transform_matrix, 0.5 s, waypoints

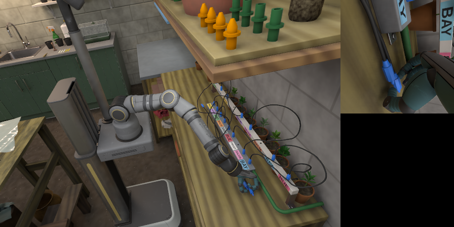R 541 -426 2, 0 -53 -85, 100 0 0, 10, tips 14 23 91, 14 56 92, 5 36 62. Base. Camera 238 -866 814, 5 80 -60, 98 -16 -13
matrix: -0.005 1.000 0.000 0.541 0.846 0.004 -0.534 -0.426 -0.534 -0.002 -0.846 0.002; gripper: 0.010; thumb: 0.014 0.023 0.091; index: 0.014 0.056 0.092; middle: 0.005 0.036 0.062
base: 0.000 0.000 0.000

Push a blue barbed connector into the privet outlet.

matrix: -0.004 1.000 -0.001 0.542 0.845 0.003 -0.534 -0.427 -0.534 -0.003 -0.845 0.003; gripper: 0.003; thumb: 0.014 0.028 0.091; index: 0.014 0.050 0.092
